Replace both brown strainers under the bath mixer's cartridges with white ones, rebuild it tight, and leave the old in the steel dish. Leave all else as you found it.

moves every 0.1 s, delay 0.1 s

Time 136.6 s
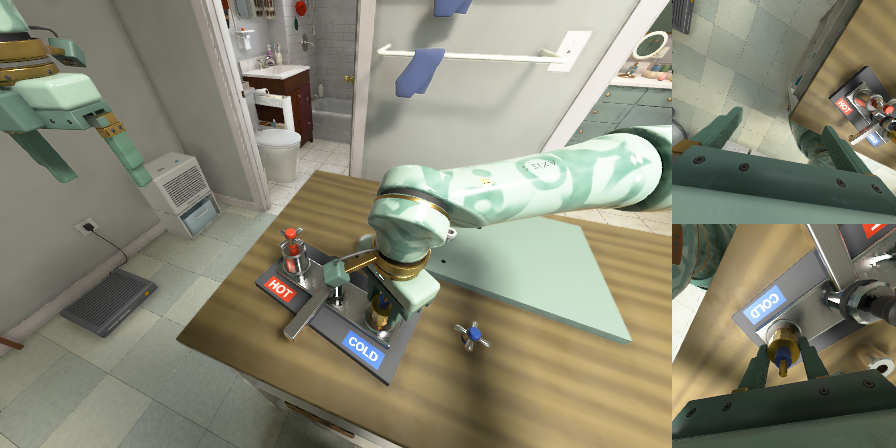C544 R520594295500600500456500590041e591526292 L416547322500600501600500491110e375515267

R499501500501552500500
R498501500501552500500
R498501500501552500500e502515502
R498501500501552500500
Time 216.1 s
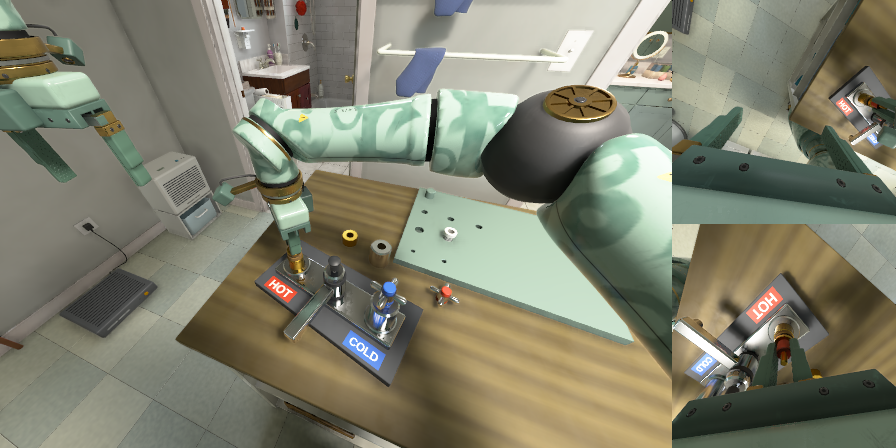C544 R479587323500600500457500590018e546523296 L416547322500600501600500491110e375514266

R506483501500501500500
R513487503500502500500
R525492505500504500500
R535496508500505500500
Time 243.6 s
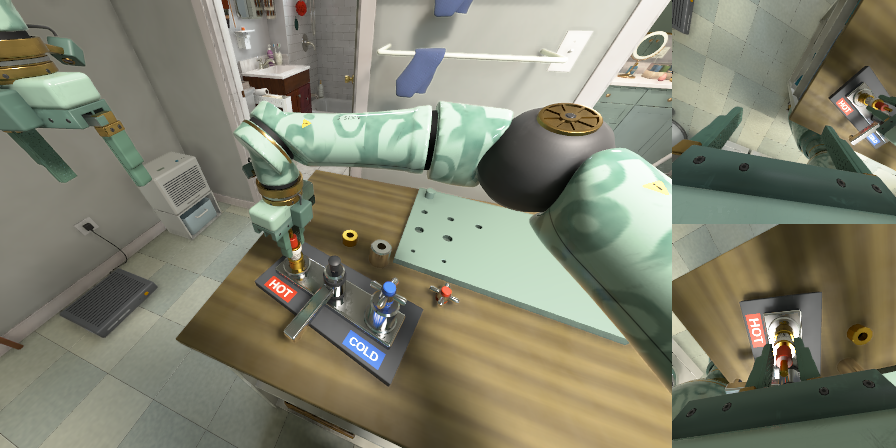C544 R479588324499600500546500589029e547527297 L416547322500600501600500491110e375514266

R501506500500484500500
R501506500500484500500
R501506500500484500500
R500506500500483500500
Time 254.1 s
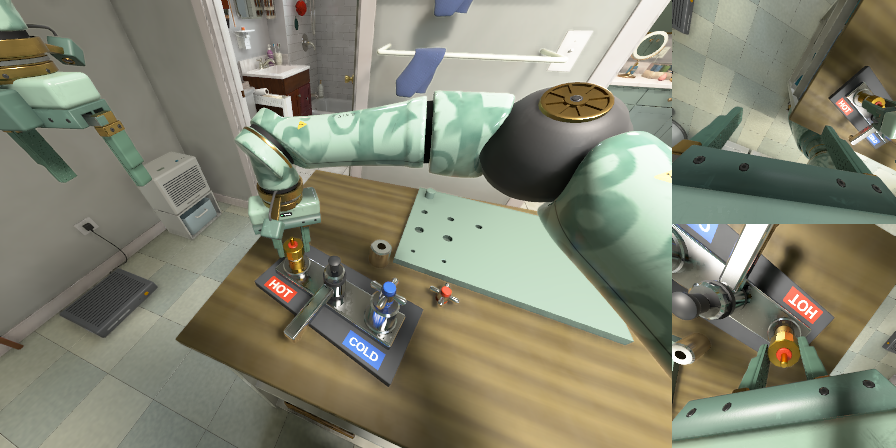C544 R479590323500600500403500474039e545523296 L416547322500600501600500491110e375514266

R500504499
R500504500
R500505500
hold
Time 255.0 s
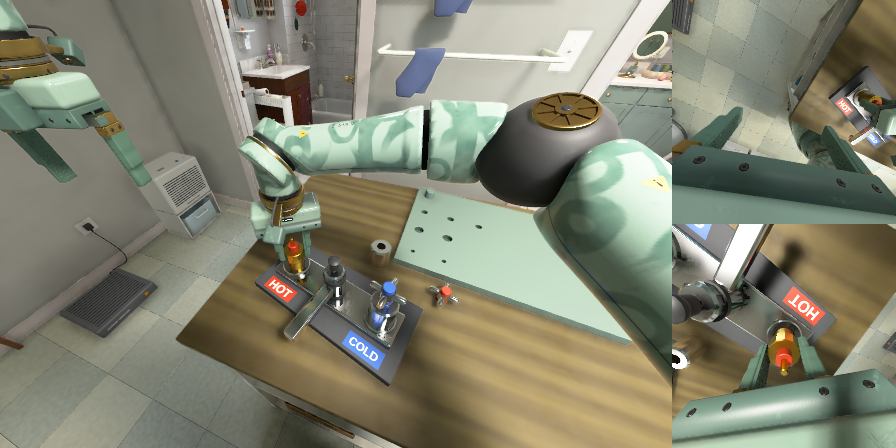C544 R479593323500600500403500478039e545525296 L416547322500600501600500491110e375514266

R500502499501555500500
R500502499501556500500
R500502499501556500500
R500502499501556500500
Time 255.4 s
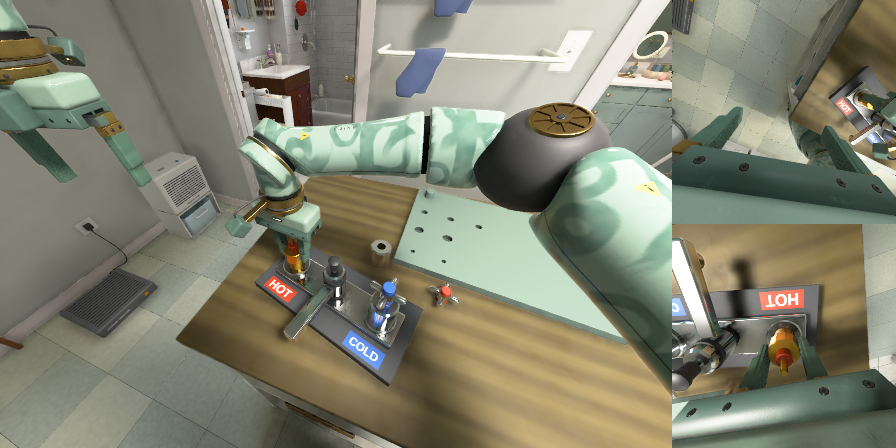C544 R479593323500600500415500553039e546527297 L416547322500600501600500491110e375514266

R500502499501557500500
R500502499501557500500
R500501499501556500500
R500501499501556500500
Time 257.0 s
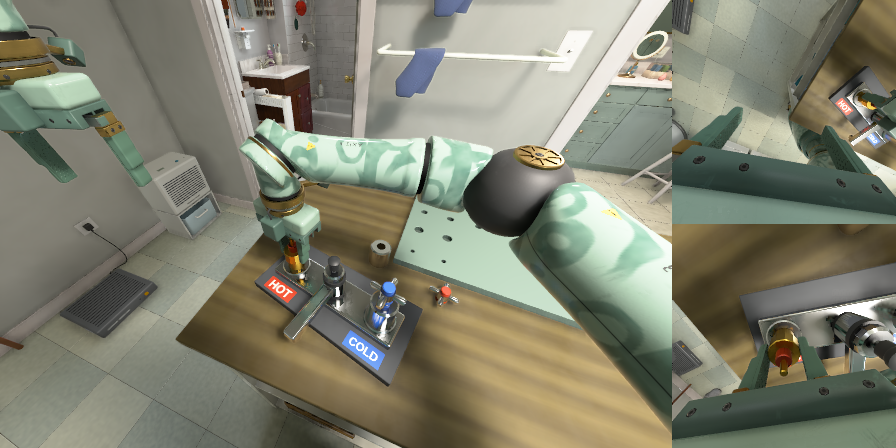C544 R479593323499600500577501436039e548537299 L416547322500600501600500491110e375514266

R499501498501556500500
R499501498500556500500
R499501498500556500500e498514500
R498501498501553500510
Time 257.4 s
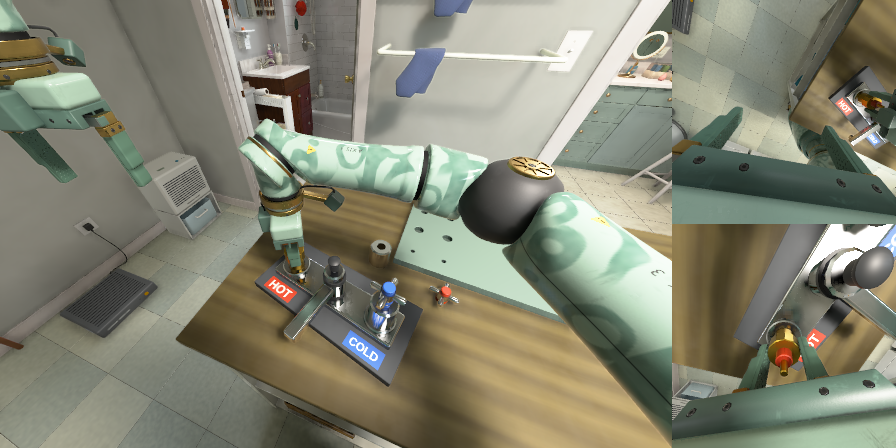C544 R479593323500600500507500400039e548540299 L416547322500600501600500491110e375514266

R498501498501534500500
R499500499500509500500
R501499500500480500500
R501499500500458500500
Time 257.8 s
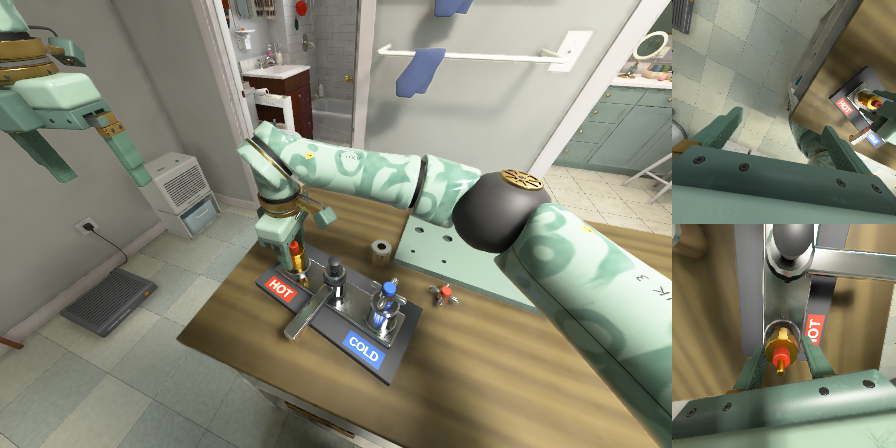C544 R479594323500600500472500404049e547544299 L416547322500600501600500491110e375514267

R501499500499447500500
R500500499499445499500
R500500500500445500500
R500499499500445500500
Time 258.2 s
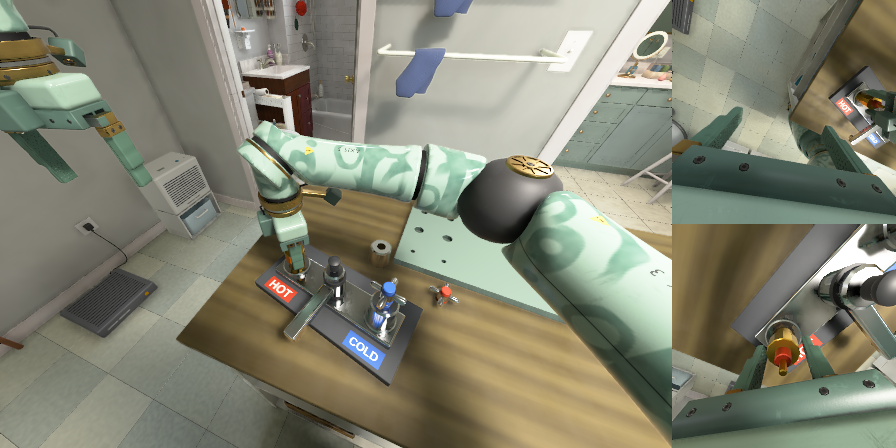C544 R479594323500600500546500411049e547539299 L416547322500600501600500491110e375514266

R501499500500445500500
R501499499499444500500
R500499500499444500500
R500499500500445500500
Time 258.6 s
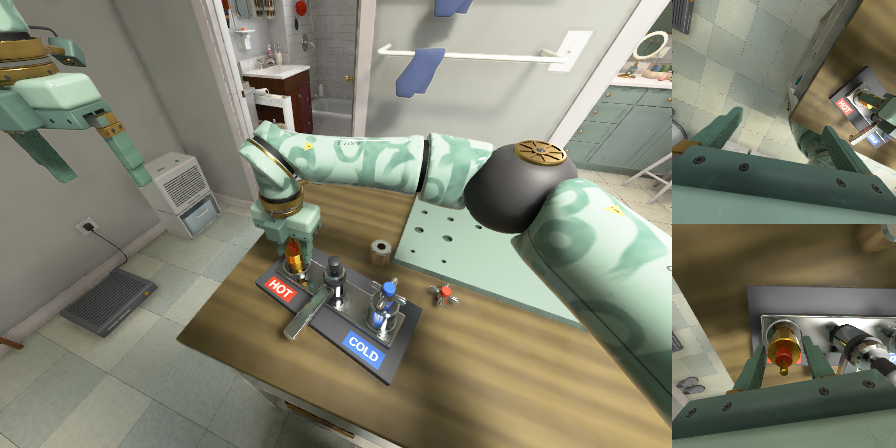C544 R479594323500600500596500473049e547535298 L416547322500600501600500491110e375515266

R500499499500445500500
R501499499500445500500e500496500
R500499500500445500500
R500500500499445500500
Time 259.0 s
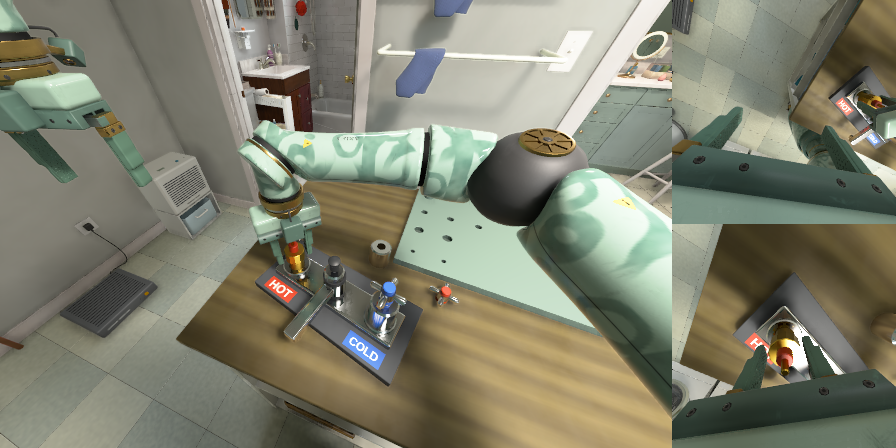C544 R479594323500600500586500551049e547532298 L416547322500600501600500491110e375514266

R500500500499445499500
R501499499500445500500
R501499499500445500500
R501499500500445500500
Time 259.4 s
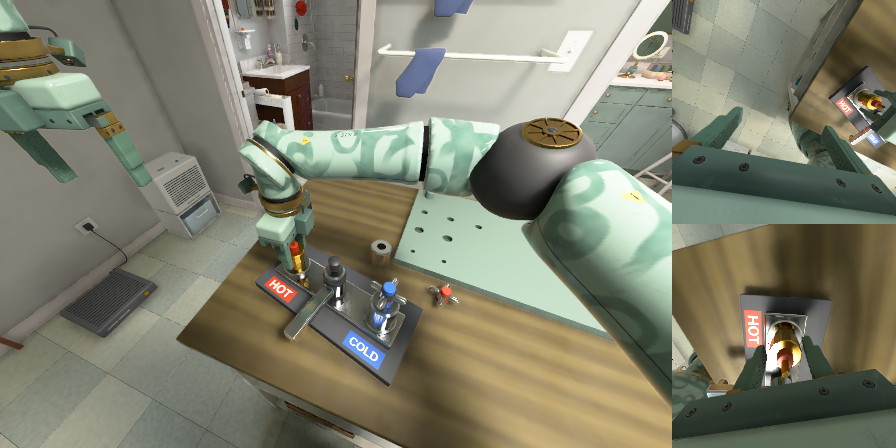C544 R479594323500600500523500597049e547530298 L416547322500600501600500491110e375514266

R500499500499445500500
R500499500499445500500
R500499499500445500500
R500500499500445500500
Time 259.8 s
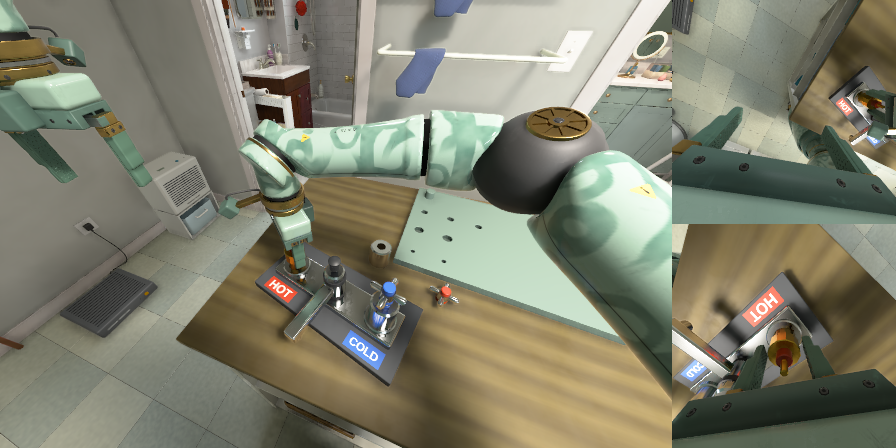C544 R479594323500600500445500584049e546528297 L416547322500600501600500491110e375514266

R500500499500445499500
R500499500499445499500
R500499500499444500500
R500499500500448500500
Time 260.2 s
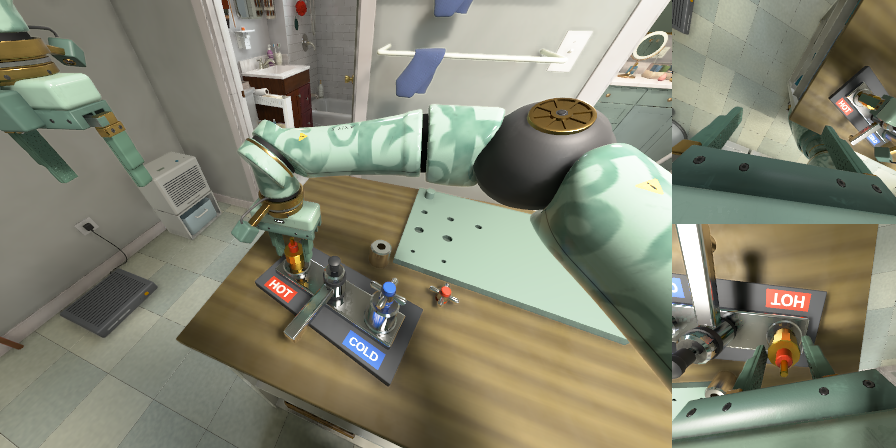C544 R479594323500600500402500518049e546526297 L416547322500600501600500491110e375514266

R501499499500467500500
hold
hold
R500500500500500500460
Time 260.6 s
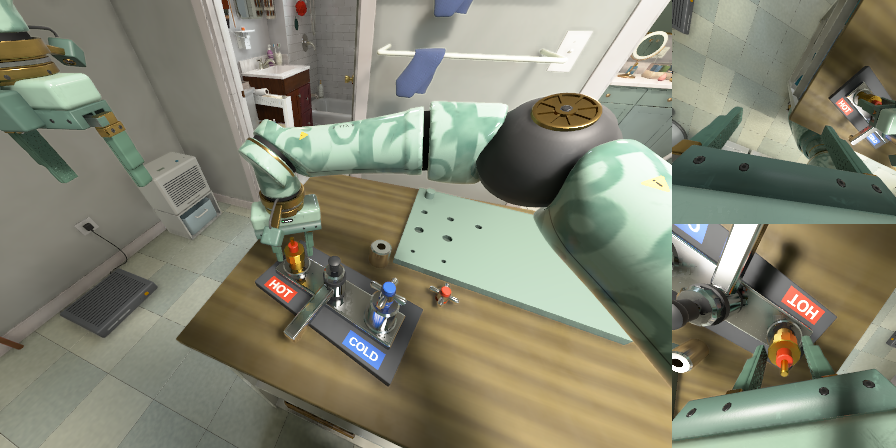C544 R479593323500600500402500479049e546525296 L416547322500600501600500491110e375514266

R500500500500500500460
R500500499500500500460
R500500499500500500490
R500500499500500500490
R500500499500500500490
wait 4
R500500499500523500500e500506502
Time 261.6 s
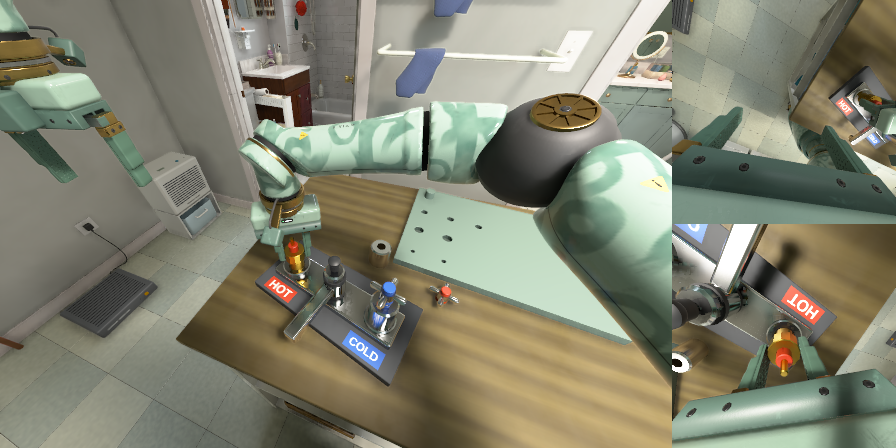C544 R479594323500600500402500478040e546525296 L416547322500600501600500491110e375515266

R500500499500545500500
R500500499501555500500
R500501499501556500500
R500501499501555500500
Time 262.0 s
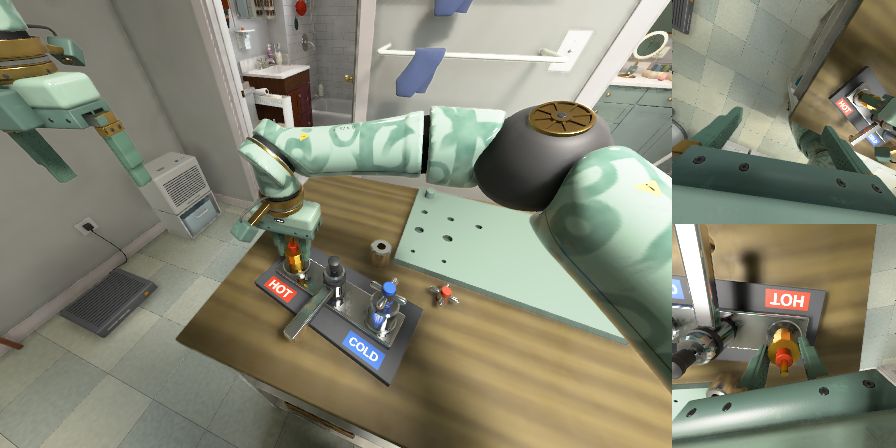C544 R479593323500600500408500539040e546526297 L416547322500600501600500491110e375514266

R500501500501555500500
R500501500501555500500
R500501500501555501500
R500501500501556501500
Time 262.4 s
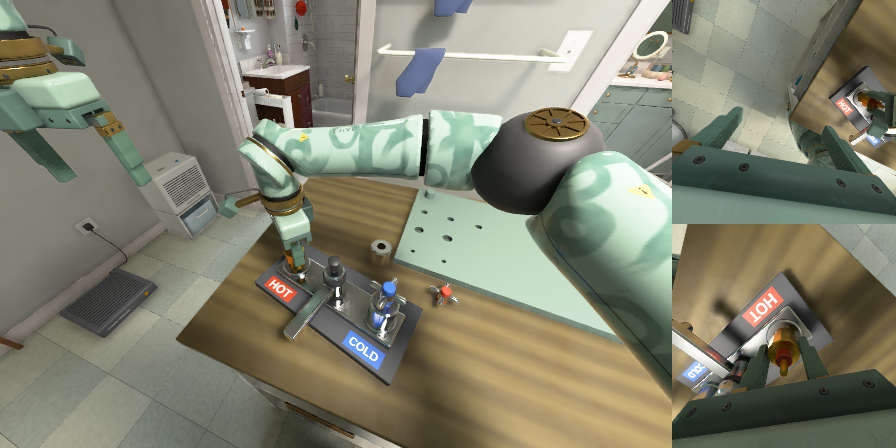C544 R479593323500600499465501594040e546528297 L416547322500600501600500491110e375514266

R500501500501556500500
R500501500501555500500e501509502
R500501500502555500500
R500501500502556500500
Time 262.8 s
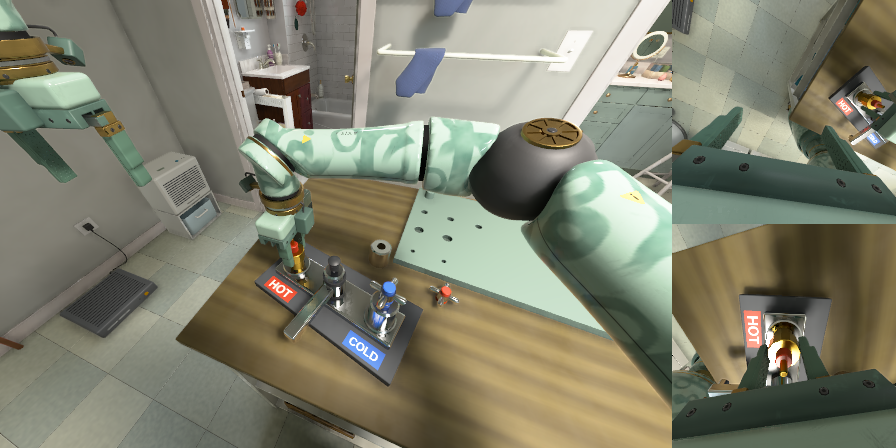C544 R479593323500600499544501590040e546530298 L416547322500600501600500491110e375514266

R500501500501555500500
R500501500501555500500
R499501499501555499500
R499501499501556499500
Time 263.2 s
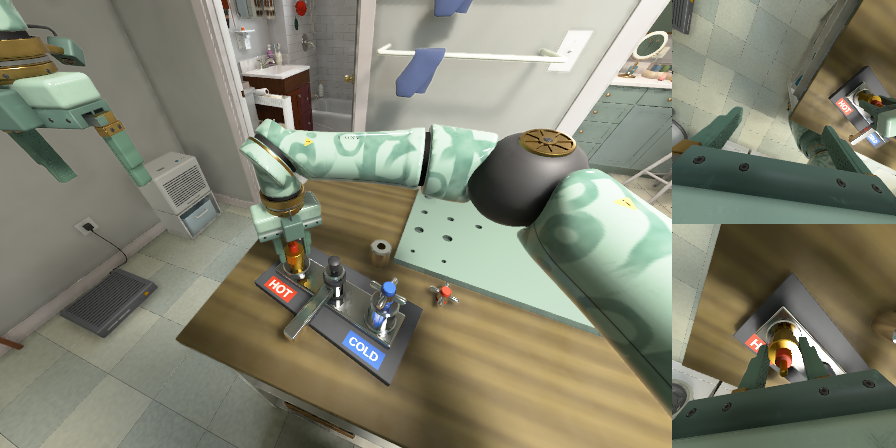C544 R479594323499600499595501531040e547533298 L416547322500600501600500491110e375514266

R499501499501555499500
R499501499501555499500e501510500
R499501499501555500500
R499501499500555500500
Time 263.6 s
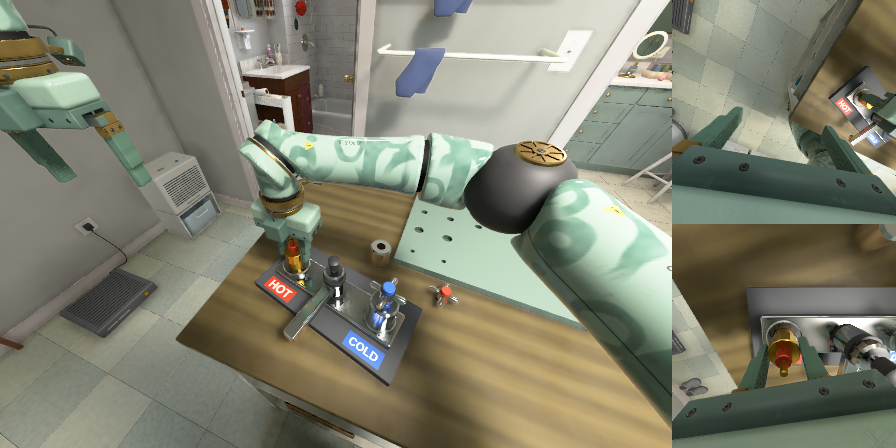C544 R479594323500600500588500452040e547536298 L416547322500600501600500491110e375514266

R499501499500555500500
R499501499501555500500
R499501499501556500500
R498501499501555500500
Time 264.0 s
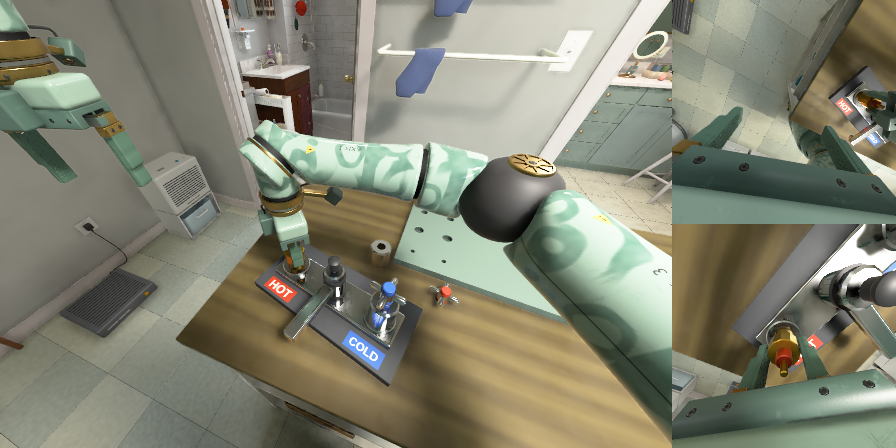C544 R479594323500600500526500403040e547539299 L416547322500600501600500491110e375514266

R498501499501551500510
R498501499501533500509
hold
R500500500501502500500
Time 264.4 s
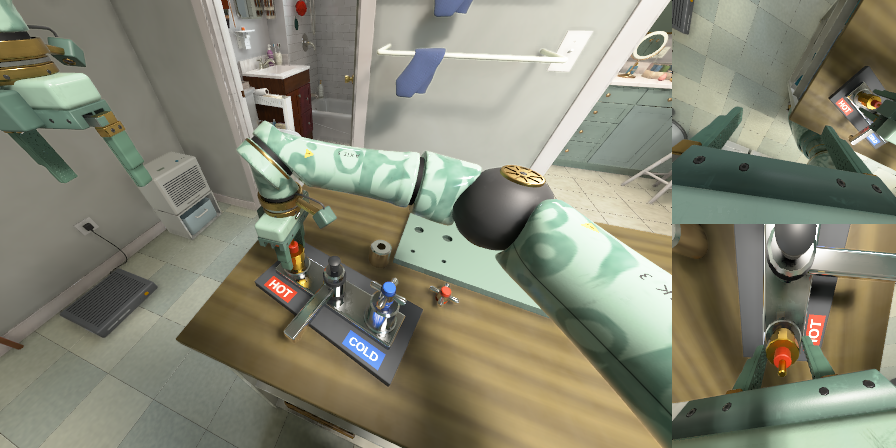C544 R479594323500600499467500406049e547542299 L416547322500600501600500491110e375514266

R501499500501496500500
R501499500500477500500
R501499500499457500500e502496500
R501499500499447500500
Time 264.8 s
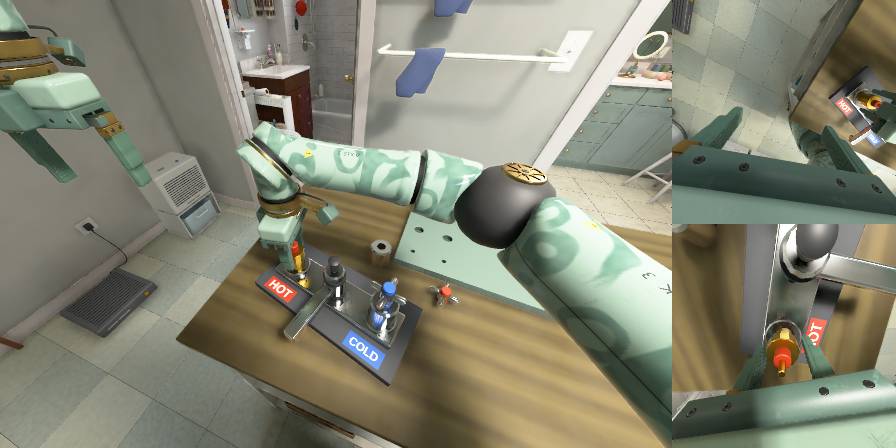C544 R479594323500600500488500401049e547542299 L416547322500600501600500491110e375514266

R500500500500445500500
R500499500500445500500
R500499499499445500500
R500499499499445500500
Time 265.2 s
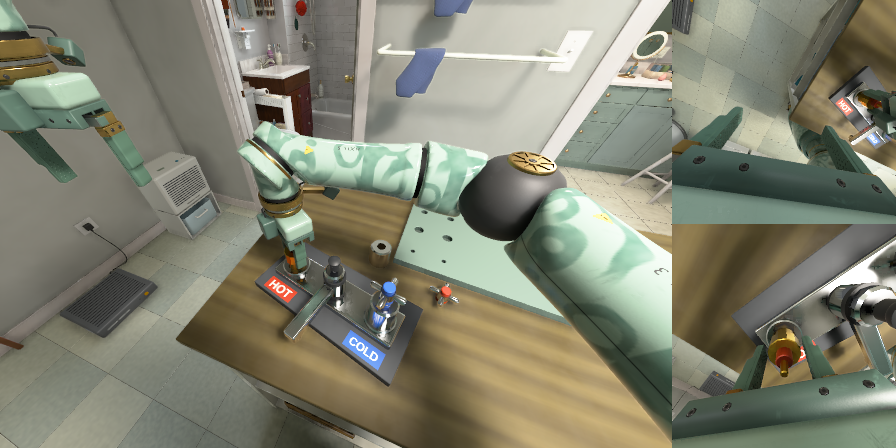C544 R479594323500600500563500423049e547538299 L416547322500600501600500491110e375514266

R501500499500445500500
R501499500500445500500
R500499500500445500500
R500499500499445500500
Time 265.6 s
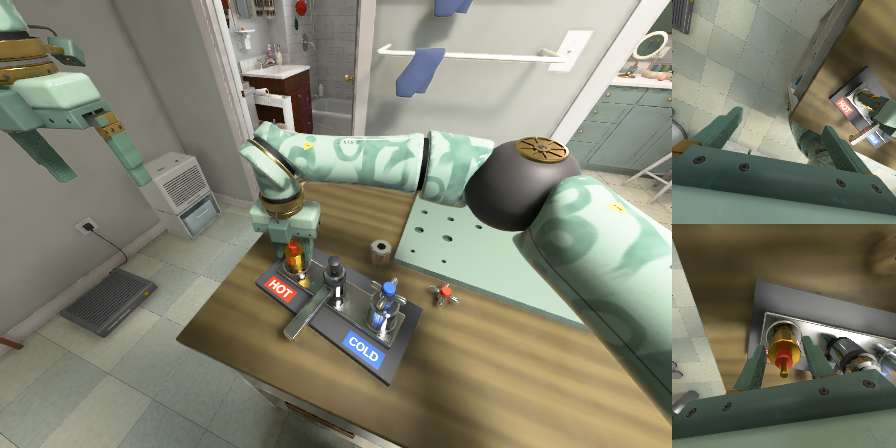C544 R479594323500600500600500492049e547535298 L416547322500600501600500491110e375514266

R500499499499445500500
R500499499500445500500
R500499500500445500500
R501500500500445500500
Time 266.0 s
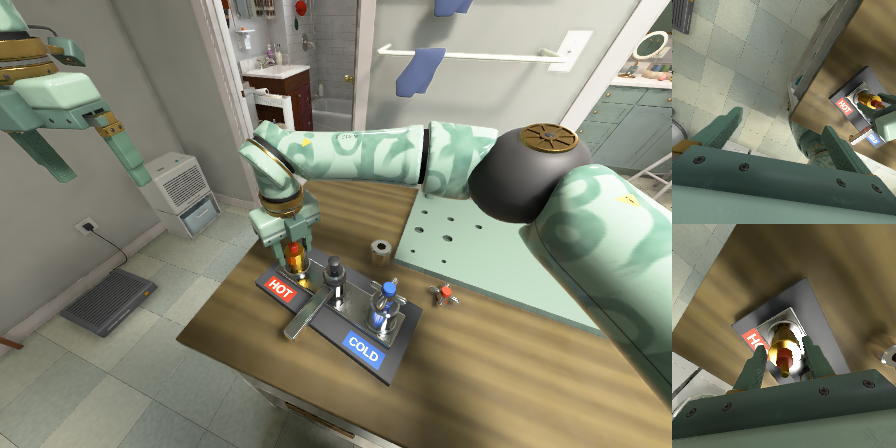C544 R479594323500600500574500567049e547531298 L416547322500600501600500491110e375514266

R501500500500445500500
R500499499500445500500
R500499499499445499500e498498499
R500499499499445499500
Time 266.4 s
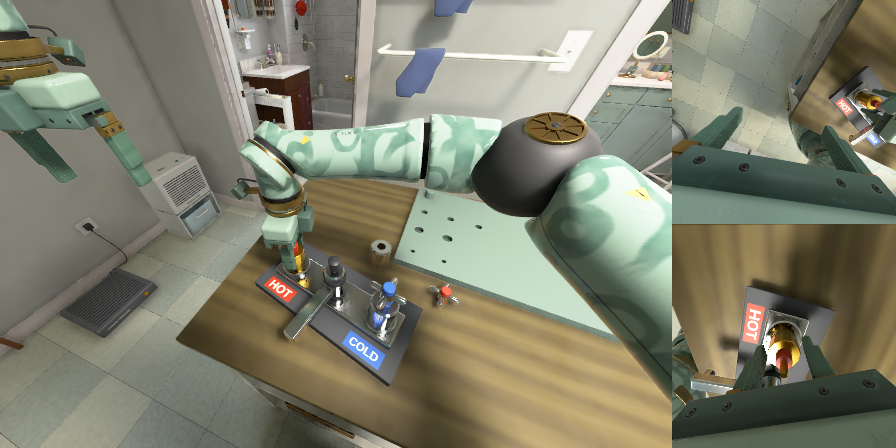C544 R479594323500600500503500600049e546529297 L416547322500600501600500491110e375514266

R500499500499445500500
R500499500500445500500
R501499500500445500500
R500500499499444500500
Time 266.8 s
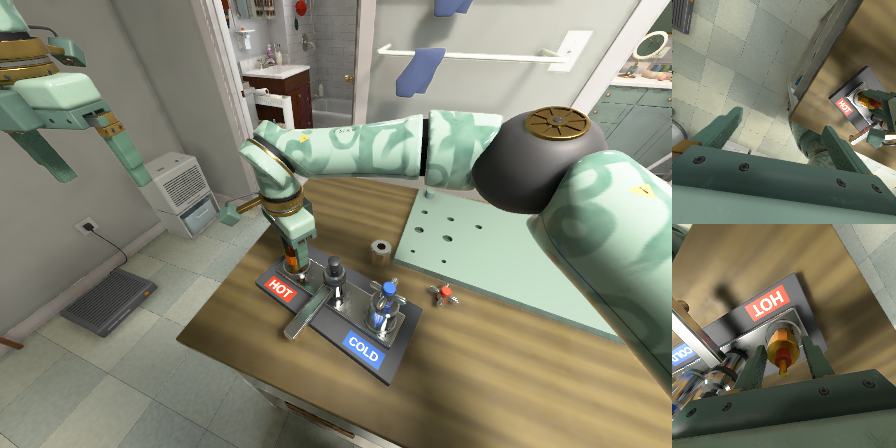C544 R479594324500600500430500571049e546528297 L416547322500600501600500491110e375514266

R500500499499444500500
R500499499500445500500
R500499500500449500500
R500499500500467499500
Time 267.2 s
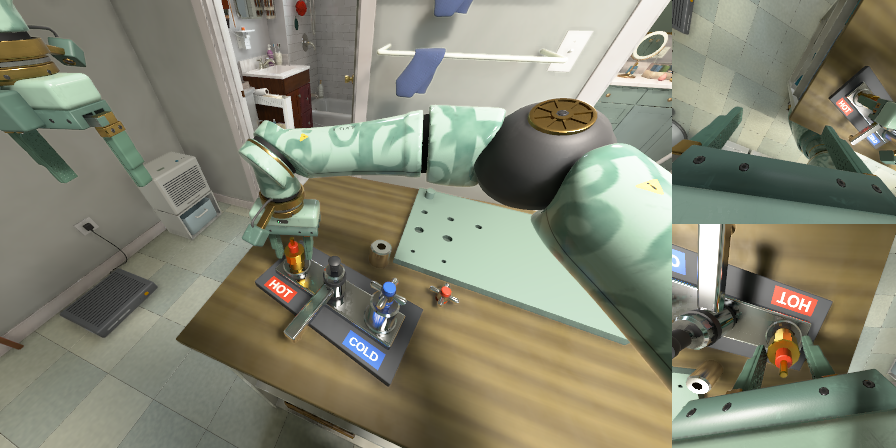C544 R479594323500600500400500498049e546526297 L416547322500600501600500491110e375514266

hold
R500500499500498500500
R501500499500500500460
R501500500500500500460
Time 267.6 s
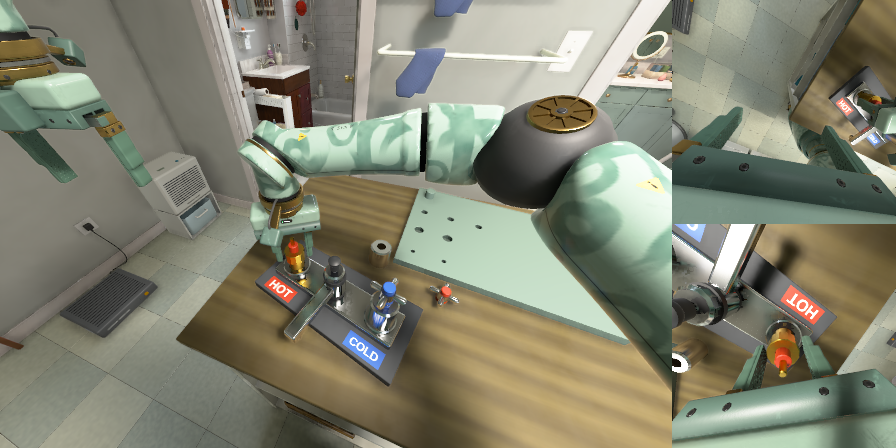C544 R479594323500600500402500478049e545525296 L416547322500600501600500491110e375514266

R500499500500501500460
hold
hold
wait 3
R500499500500522500500
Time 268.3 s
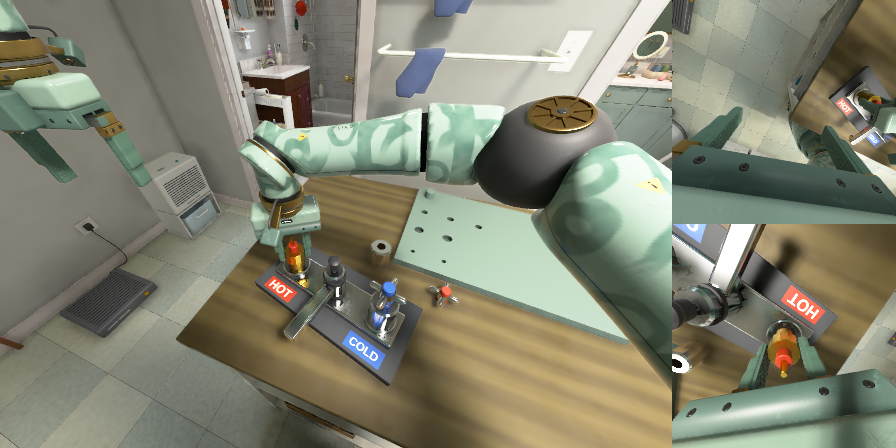C544 R479594323500600500402500479041e545525296 L416547322500600501600500491110e375514266

R500500500500544500500
R500500500501554501500
R500500500501556500500e501507502
R500500500501556500500
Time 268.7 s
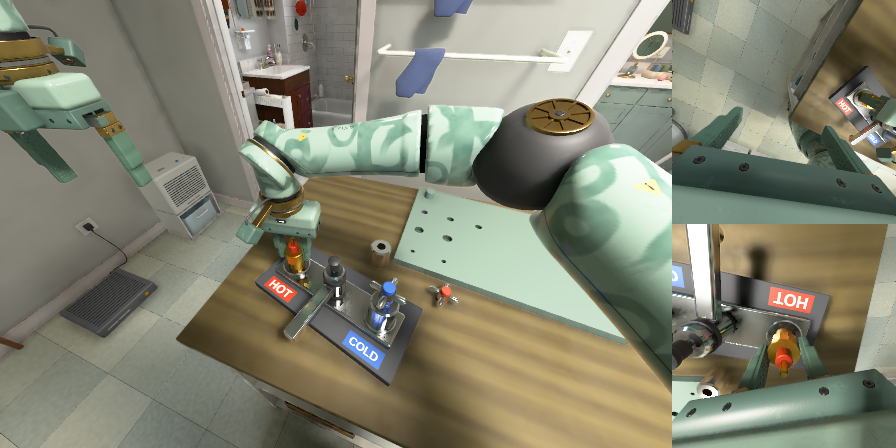C544 R479594324500600500404500529041e545526297 L416547322500600501600500491110e375514267

R499501500501555501500
R499501500501555501500
R499501500501555501500
R499501500501555500500
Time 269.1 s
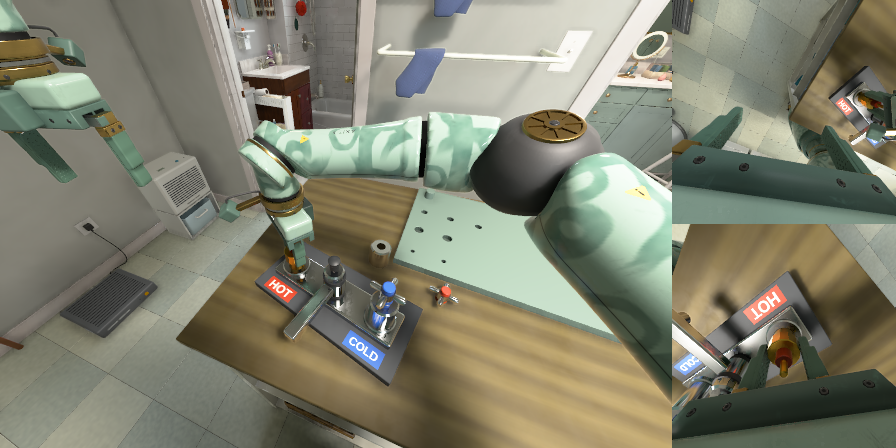C544 R479594324500600499456501590041e546528297 L416547322500600501600500491110e375514267

R499501500502555500500
R499501500502555500500
R499501500502555500500
R499501500502555500500
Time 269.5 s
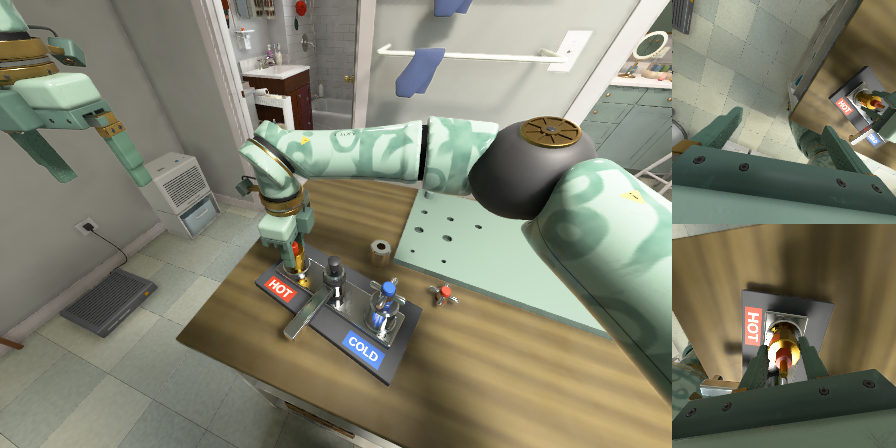C544 R479594323500600499534501594041e546530298 L416547322500600501600500491110e375514267

R499501500502555500500e501509502
R499500500502555500500
R499500500502555500500
R499500500501555500500
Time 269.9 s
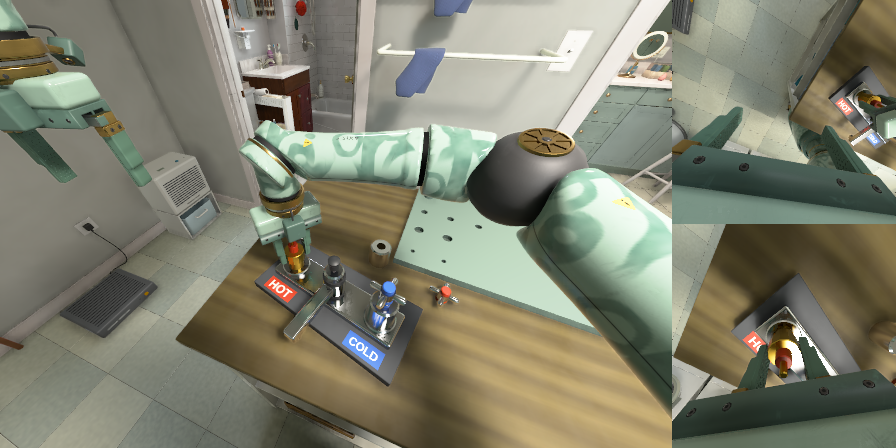C544 R479594323500600499592501540041e547533298 L416547322500600501600500491110e375514266

R499500500501555500500
R499500500501555500500
R499500500501555500500
R499500499501555500500
